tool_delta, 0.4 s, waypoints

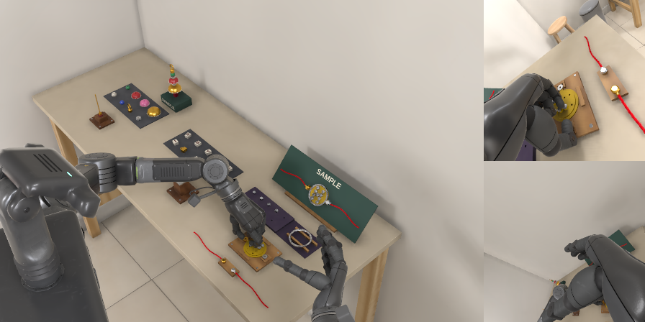R 81 882 705, -63 -17 76, 76 5 64, 96, tips 15 -12 123, 21 106 124, 4 106 125, -13 107 122, -28 104 102. L -32 1215 991, 6 100 -7, -72 9 69, 11, tips 17 -28 106, 18 -63 107, 6 -43 74, -10 -40 66, -22 -39 59. Camera 1228, -3 68 73, 100 4 0

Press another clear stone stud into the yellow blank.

R500502500500500500500 L461512482499498476506t500502500i499494502m500500500r500500500l500500500
